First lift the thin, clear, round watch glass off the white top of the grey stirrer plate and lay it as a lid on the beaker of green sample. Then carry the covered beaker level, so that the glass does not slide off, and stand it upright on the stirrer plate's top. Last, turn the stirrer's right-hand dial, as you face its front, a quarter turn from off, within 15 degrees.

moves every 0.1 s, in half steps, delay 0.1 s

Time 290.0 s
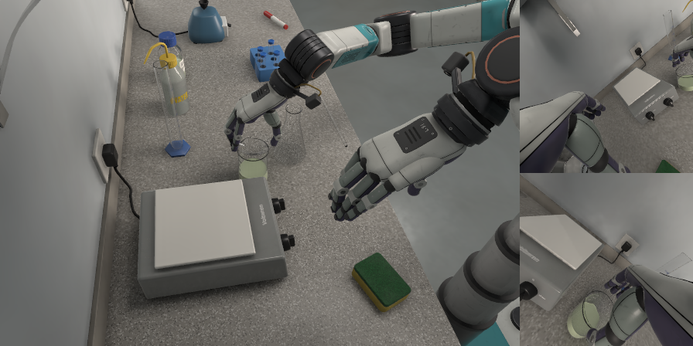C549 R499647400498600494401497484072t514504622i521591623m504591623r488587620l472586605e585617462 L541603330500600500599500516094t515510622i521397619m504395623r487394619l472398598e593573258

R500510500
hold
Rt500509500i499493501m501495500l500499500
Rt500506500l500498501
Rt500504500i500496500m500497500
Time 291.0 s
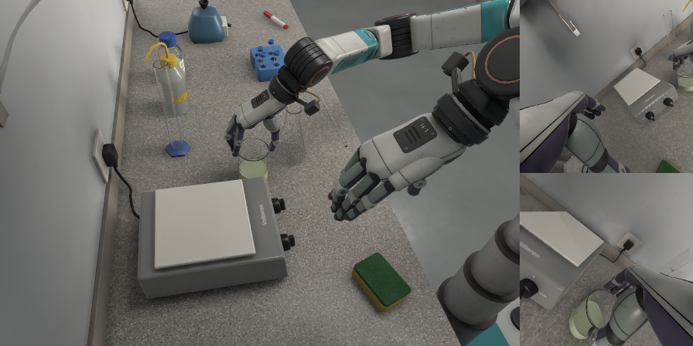C549 R499650400498600494401497484068t514506622i521588623m504589623r488586620l472586605e585618462 L541603330500600500599500516094t515510622i521397619m504395623r487394619l472398598e593573258

Rt500497500i500503499m500504500r500504500l500503499
Rt500493500i500506499m500507500r500509500l500507497
Rt501492500i500507499m500507500r500510500l500508497
hold
Rl500504498
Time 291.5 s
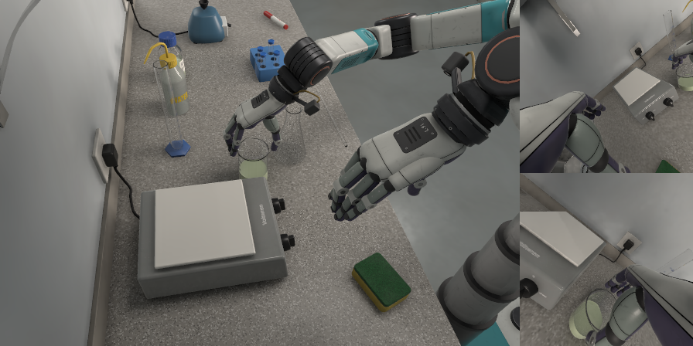C549 R499650400498600494401497484081t514500622i521594622m504596623r488595620l472593603e585618462 L541603330500600500599500516094t515510622i521397619m504395623r487394619l472398598e593573258

hold
Ri500501500
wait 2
R499486508490498497500t500497500i500503499m500503500r500504500l500502499
R496476515479494493500
R493478523472494490500
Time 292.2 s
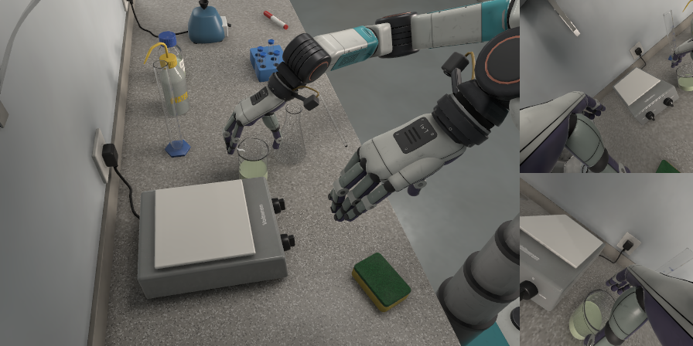C549 R499648401501599486402498482090t515495622i521599620m504600623r487601620l472598600e586617464 L541603330500600500599500516094t515510622i521397619m504395623r487394619l472398598e593573258

R489486526468494490500
R490496528464492491500
R492502527464492491500
R492508527466494490500
R489512526466494490500
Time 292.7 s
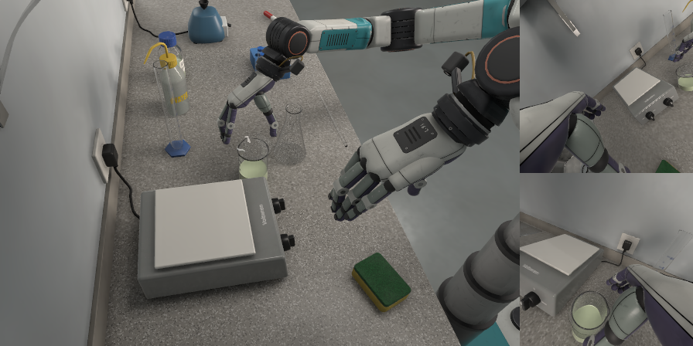C549 R497646407510591459403500476092t515494622i521600620m504601623r487602620l472599600e589616467 L541603330500600500599500516094t515510622i521397619m504395623r487394619l472398598e593573258

R491516521466492488500
R493520519466492488500
R494526517466494490500
R494530515466494490500
R494534513466494490500
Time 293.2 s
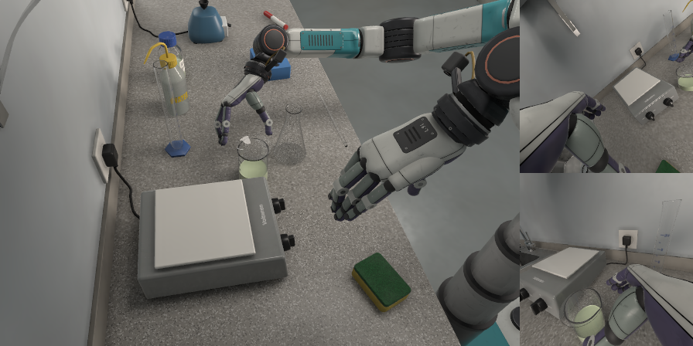C549 R495652412523569431405501469092t515494622i521600620m504601623r487602620l472599600e587622461 L541603330500600500599500516094t515510622i521397619m504395623r487394619l472398598e593573258

R495538507466494490500
R498536502473494492500
R500528500481494493500
R500516500489498495500
hold
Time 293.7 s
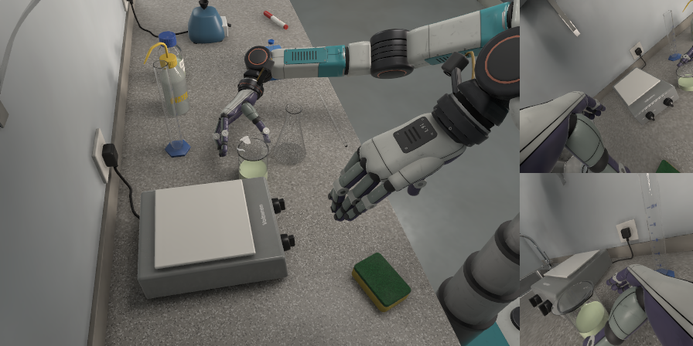C549 R494660412531550419407500464092t515494622i521600620m504601623r487602620l472599600e580623450 L541603330500600500599500516094t515510622i521397619m504395623r487394619l472398598e593573258

R502500500
hold
hold
R506506485i500498501m500499500r500499500l500499501
R512514470i500499500m501500500r500497500
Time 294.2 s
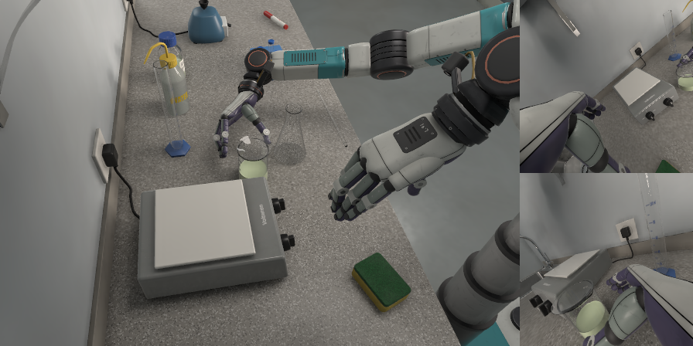C549 R495660411531550419407500464092t515494622i521600620m504601623r487602620l472599600e581624450 L541603330500600500599500516094t515510622i521397619m504395623r487394619l472398598e593573258

R515516464t500506501i500497501m500499500
R515512462t500500499i500499500r500500499
R515508464t500499500m500500499r500499500
R514506470t500503500i500497501m500498500
R508502483t500501500i499500500m500499500r500499500e507504505
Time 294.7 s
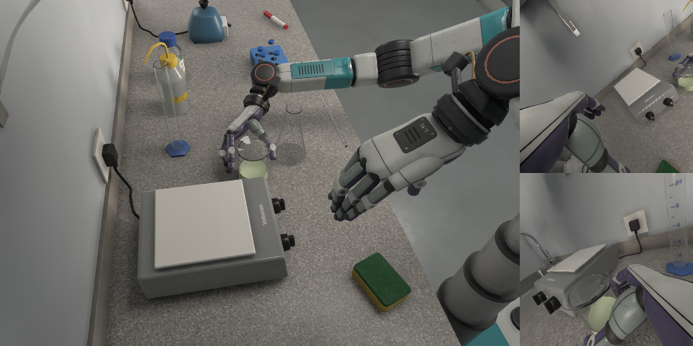C549 R498664402531550419407500464089t515495622i521598621m504600623r488599620l472598601e586630450 L541603330500600500599500516094t515510622i521397619m504395623r487394619l472398598e593573258

R503500494t500503500i500499500
Rt500499499i500502499
Ri500501500
Rt500501500i500502500m500498500r500498500l500499501
Rt500504500i500498501m500495500r500494500l500496502
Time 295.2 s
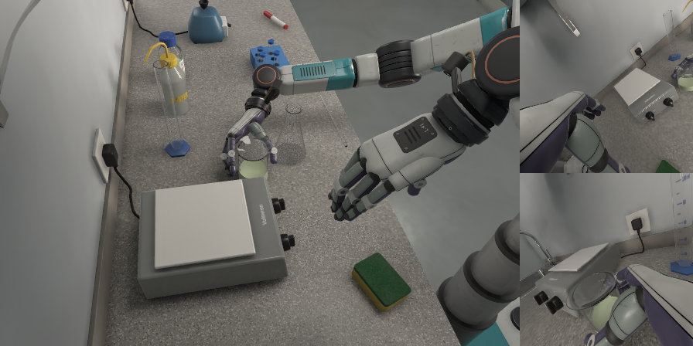C549 R499664401531550419407500464087t515497622i521598621m504599623r488598619l472597601e586630450 L541603330500600500599500516094t515510622i521397619m504395623r487394619l472398598e593573258

Rt500508500i500494501m500491500r500491500l500494503
Rt500510500i500491502m500489500r500490500l501492503
Rt500511500i500490502m500489500r500489500l501491503
Rt500510500i500491501m500489500r500489500l501491503
Rt500496500m500497500r500495500l500493502
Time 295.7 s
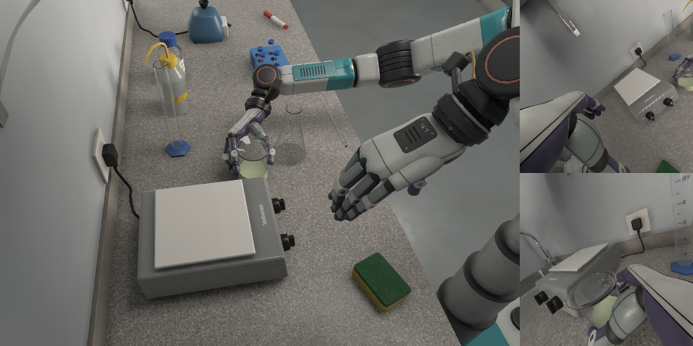C549 R499664401531550419407500464067t515506622i521589623m504587623r488585619l472587605e586630450 L541603330500600500599500516094t515510622i521397619m504395623r487394619l472398598e593573258

Rt500503500i500496500m500499499r500499500l500498501
Rt500513500i500496501m500499500r500499500
Rt501521499i500494501m500498500r500497500
R500496500t500518499m500496500r500497500
R500484500t500520497i500487500m500492499l500497501
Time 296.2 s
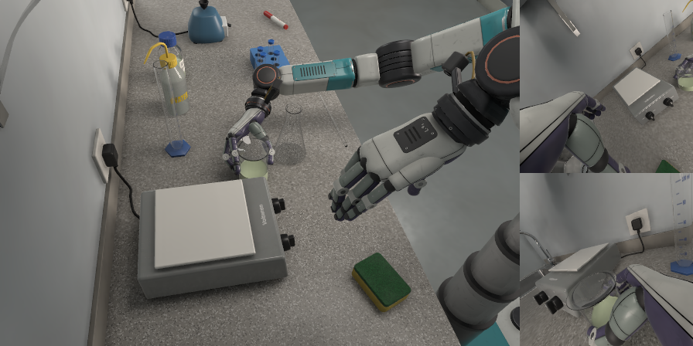C549 R499664401531550419407500464065t515507623i521587623m504586623r487583619l472584606e586630451 L541603330500600500599500516094t515510622i521397619m504395623r487394619l472398598e593573258

R500468500
R500462500i500488500l500497501
R502466500i500490500
R502478500
hold
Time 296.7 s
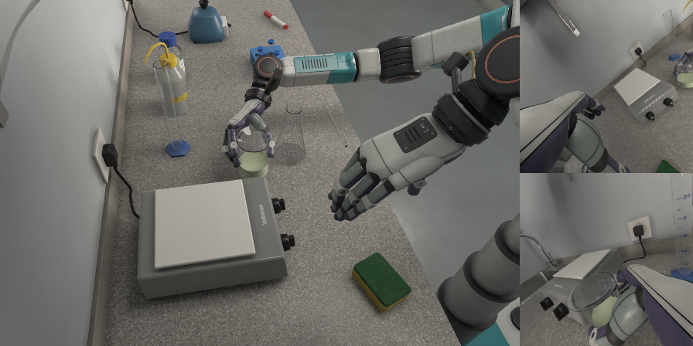C549 R499657401531550419407500464063t515507623i521585623m504586623r487583620l472580607e587628453 L541603330500600500599500516094t515510622i521397619m504395623r487394619l472398598e593573258

hold
R500498500
R500494500
R499474496500508500500
R497450492500516502500
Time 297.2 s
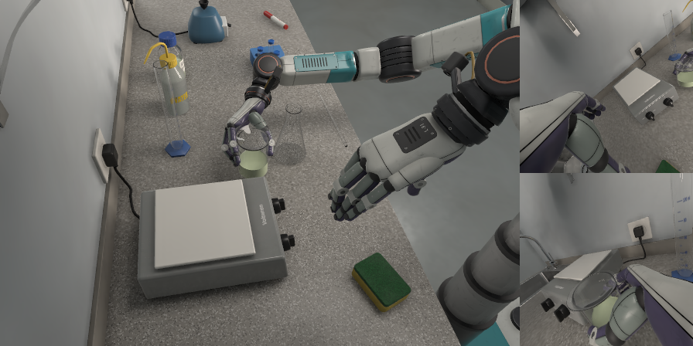C549 R498655401530550419406500465063t515508623i521586623m504586623r487583620l472580607e587628453 L541603330500600500599500516094t515510622i521397619m504395623r487394619l472398598e593573258

R494436483500526502500
R488432471500532500500
R484438458500534500500
R479446450500536500500
R476458445498536500500
